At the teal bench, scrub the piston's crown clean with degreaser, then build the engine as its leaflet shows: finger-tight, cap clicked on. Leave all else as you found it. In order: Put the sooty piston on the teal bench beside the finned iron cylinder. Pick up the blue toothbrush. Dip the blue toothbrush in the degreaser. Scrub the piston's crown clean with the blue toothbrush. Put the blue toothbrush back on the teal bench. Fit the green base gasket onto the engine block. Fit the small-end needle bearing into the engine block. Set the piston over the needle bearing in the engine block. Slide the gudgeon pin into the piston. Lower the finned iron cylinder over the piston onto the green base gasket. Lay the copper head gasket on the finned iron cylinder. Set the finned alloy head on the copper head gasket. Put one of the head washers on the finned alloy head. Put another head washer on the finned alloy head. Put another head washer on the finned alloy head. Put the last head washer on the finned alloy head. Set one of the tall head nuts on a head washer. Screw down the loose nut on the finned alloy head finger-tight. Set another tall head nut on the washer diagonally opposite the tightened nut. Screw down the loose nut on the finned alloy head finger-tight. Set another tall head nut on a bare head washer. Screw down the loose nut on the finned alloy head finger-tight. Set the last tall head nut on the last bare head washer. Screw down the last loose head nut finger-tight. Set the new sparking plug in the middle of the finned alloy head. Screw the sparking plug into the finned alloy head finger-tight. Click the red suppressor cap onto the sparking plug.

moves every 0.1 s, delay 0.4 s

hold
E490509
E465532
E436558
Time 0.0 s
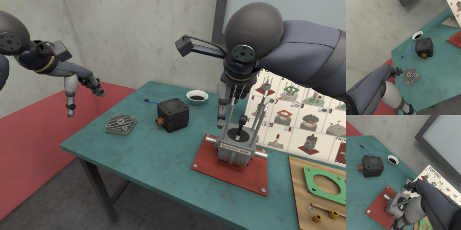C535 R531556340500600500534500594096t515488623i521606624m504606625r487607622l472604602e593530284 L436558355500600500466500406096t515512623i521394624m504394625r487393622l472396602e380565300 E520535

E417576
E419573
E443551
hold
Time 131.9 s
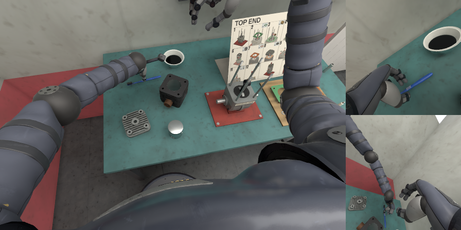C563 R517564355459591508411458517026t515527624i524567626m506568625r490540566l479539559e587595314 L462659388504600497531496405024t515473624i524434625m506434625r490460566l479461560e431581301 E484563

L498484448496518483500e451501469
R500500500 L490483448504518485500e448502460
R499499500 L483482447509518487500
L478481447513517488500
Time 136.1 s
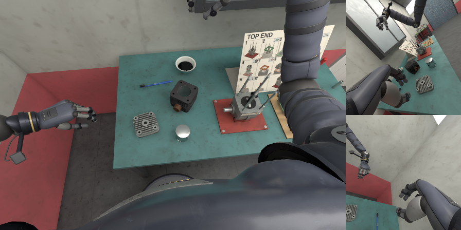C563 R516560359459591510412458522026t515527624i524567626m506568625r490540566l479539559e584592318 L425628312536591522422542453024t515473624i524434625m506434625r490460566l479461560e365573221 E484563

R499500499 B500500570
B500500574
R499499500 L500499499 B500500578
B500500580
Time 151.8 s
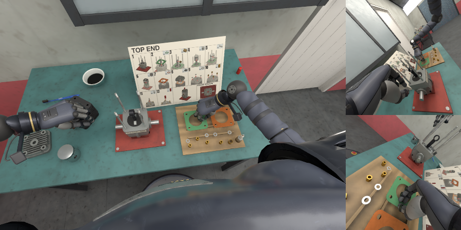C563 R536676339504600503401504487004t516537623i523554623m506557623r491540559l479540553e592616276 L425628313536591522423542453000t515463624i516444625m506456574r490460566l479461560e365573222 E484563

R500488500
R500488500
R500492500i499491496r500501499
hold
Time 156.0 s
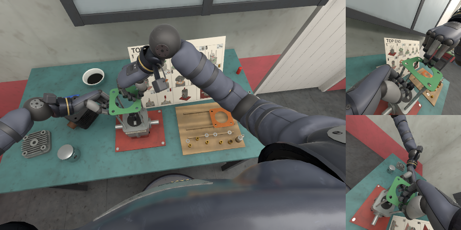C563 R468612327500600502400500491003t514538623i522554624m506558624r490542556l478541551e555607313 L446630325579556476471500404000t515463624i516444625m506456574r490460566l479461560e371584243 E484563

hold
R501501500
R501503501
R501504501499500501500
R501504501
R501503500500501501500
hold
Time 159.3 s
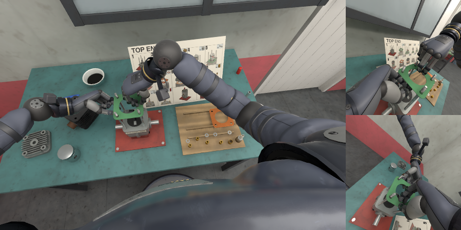C563 R469622328499600501400499491003t514538623i522554624m506558624r490542556l478541551e558611309 L446630325579556476471500404000t515463624i516444625m506456574r490460566l479461560e371584243 E484563

hold
Rt503518492i499494497m499493497r500501500
Rt502506497i500502500m500500499r500500503l500500503
Rt501493500i501511501m500508501r500498508l501498507
Rt501488502i502514502m500511502l500499505
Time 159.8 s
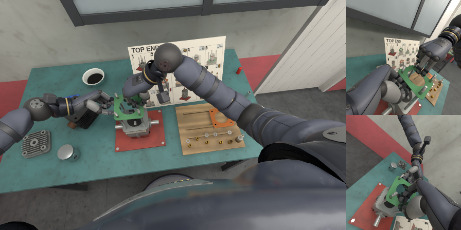C563 R469624328498600501400498491003t514538623i522554624m506557623r490542556l478541551e559612307 L446630325579556476471500404000t515463624i516443625m506456574r490460566l479461560e371584243 E484563

R500500500t500486502i501512501m500511502r500499503
Rt500492501i501505501m500505501r500500502l500500502
Rt500498500r500500502
Rm500499500
Rr500500501l500500501
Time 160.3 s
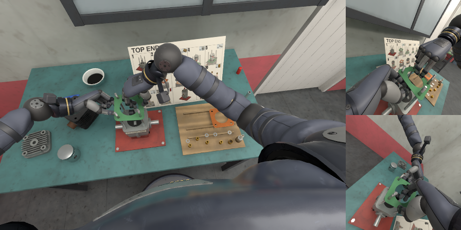C563 R469624328498600501400498491021t515529624i523566625m506566625r490540563l478540557e559612307 L446630325579556476471500404000t515463624i516443625m506456574r490460566l479461560e371584243 E484563

Rr500500501
Rl500499501
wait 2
Rl501500500 L500503500
L500507500
L500513500
L500517500
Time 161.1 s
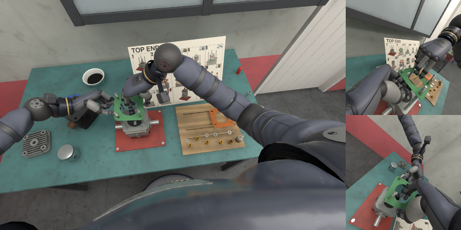C563 R469624328498600501400498491028t515525624i524568626m506568625r490540566l478539560e559612307 L446630325579556476471500404000t515463624i516443625m506456574r490460566l479461560e371584243 E484563

L500521500
L500522500
L501522499
L500521500
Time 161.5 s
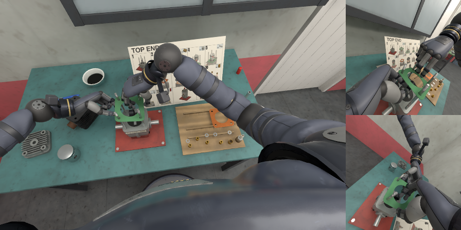C563 R469624328498600501400498491028t515525624i524568626m506568625r490540566l479539560e559612308 L446633325579556476471500404000t515463624i516443625m506456574r490460566l479461560e372585243 E484563

L500518500
L500514500
L500511500
L498508501
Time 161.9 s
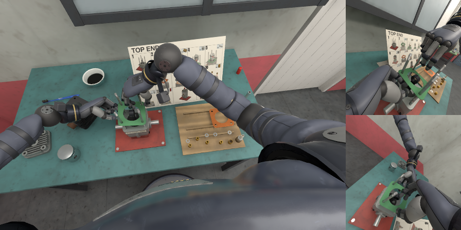C563 R469624328498600501400498491028t515525624i524568626m506568625r490540566l479539560e559612307 L446642325579556476471500404000t515463624i516443625m506456574r490460566l479461560e375590244 E484563

L495504501
L493502502
L493501502e499497503
L493500502
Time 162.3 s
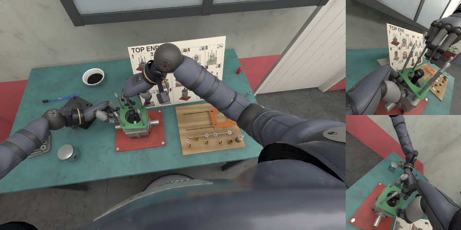C563 R469624328498600501400498491028t515525624i524568626m506568625r490540566l479539560e559612307 L446649325579556476471500404000t515463624i516443625m506456574r490460566l479461560e378594244 E484563

L493500502
L495500502
L498500501
hold
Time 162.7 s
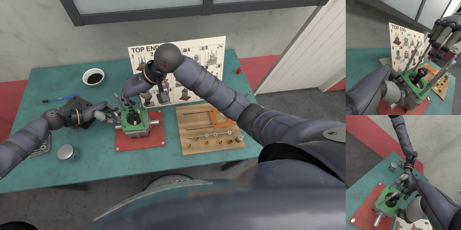C563 R469624328498600501400498491028t515525624i524568626m506568625r490540566l479539560e559612307 L444650326579556476471500404000t515463624i516443625m506456574r490460566l479461560e378594245 E484563

hold
hold
R500496500e496501500
R500490500
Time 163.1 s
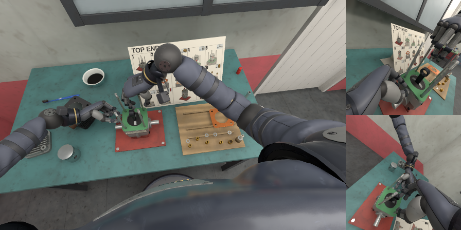C563 R469624328498600501400498491028t515525624i524568626m506568625r490540566l479539560e559612307 L441651327579556476471500404000t515463624i516443625m506456574r490460566l479461560e378594245 E484563

R500482500
R500475500
R500474500
R500476500
R500482500
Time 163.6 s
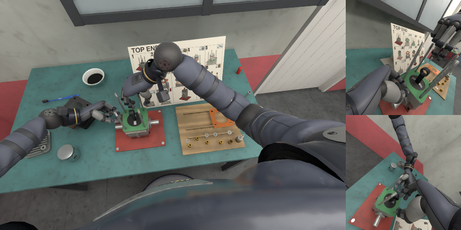C563 R469622328498600501400498491028t515525624i524568626m506568625r490540566l479539560e558612308 L441650327579556476471500404000t515463624i516443625m506456574r490460566l479461560e378594245 E484563

R500489499
hold
R500499500
hold
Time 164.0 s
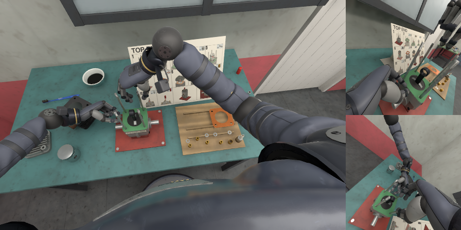C563 R469612328498600501400498491028t515525624i524568626m506568625r490540566l479539560e556608312 L441650327579556476471500404000t515463624i516443625m506456574r490460566l479461560e378594245 E484563

hold
Rt500499500i500502500
Rt499491502i498511502m499493496
Rt500478502i497524502m499479477
Rt500469500i495530499m500477462
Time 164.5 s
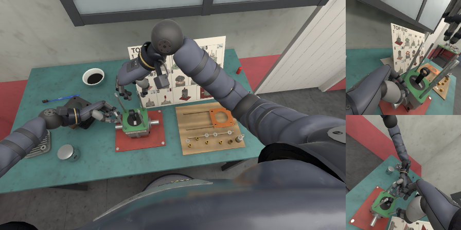C563 R469609328498600501400498491028t515525624i524568626m506568625r490540566l479539560e555607314 L441650327579556476471500404000t515463624i516443625m506456574r490460566l479461560e378594245 E484563

Rt500473497i494524496m502488461
Rt500483497i494513496m501496474
hold
Rm500499495
hold
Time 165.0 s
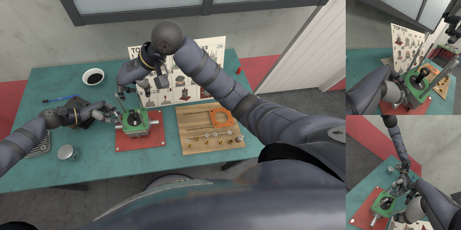C563 R469609328498600501400498491050t515504626i521593628m505547601r490540566l479539560e555607314 L441650327579556476471500404000t515463624i516443625m506456574r490460566l479461560e378594245 E484563

R504501502500499500500t500508501i500492501 L497498501
R510505505500497500500t500516501i500488501 L491496503
R521511510500493500500t500515501i500488501 L484491505504501503500
R534517516500489500500t500512500i500493499 L480485505510503508500
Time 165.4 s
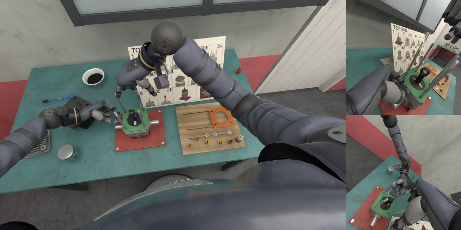C563 R469609328498600501400498491071t515488623i515605624m506543575r490540566l479539560e555607314 L441650327579556476471500404000t515463624i516443625m506456574r490460566l479461560e378594245 E484563

R544522521500487499500t500513500i500492499 L480479504517505513500
R548524523499486499500t500514500i500490500e534497493 L482475503524506517500
R549525520499485500500t500512500i500489500e532497491 L484474502527507520500
R549526514500484500500t500510500i500488500e532496490 L484475501528507521500
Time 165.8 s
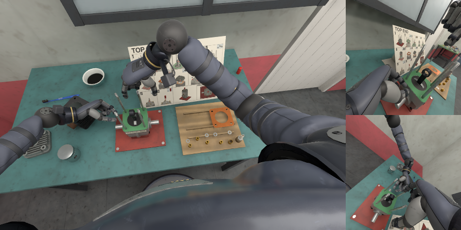C563 R473611330498600501401498486051t515502624i515592626m506544574r490540566l479539560e559607313 L438649328578558477470501404000t515463624i516443625m506456574r490460566l479461560e378593245 E484563

R550528507501484499500t500508500i500488500 L484476500528507520500
R551529500500485499500t500503499i500494499 L484477500528508520500
R551529494500485499500t502519495i502480495m500500498r500500498l500500498 L487479500524507518500
R551529492500485499500t500501500i500496500m500500501r499500500l499500500 L490485500518505513500e494489488
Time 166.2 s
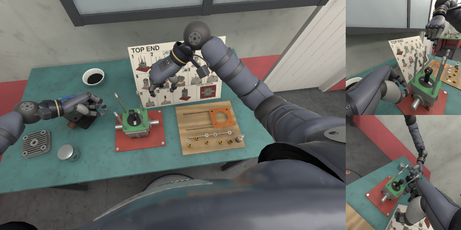C563 R493621339498600500406498466030t515517624i515580626m506544574r490540566l479539560e574606310 L429640330560580493460522411000t515463624i516443625m506456574r490460566l479461560e371585239 E484563

R550529491500484499500t501513497i502485496m500500499r500500498l500500499 L494492500511503508500
R550530490500484499500t499492502i499508502m500500501r500500501l500500501 L497497501
R549529486500485499500
R546528480500485500500 L500500500
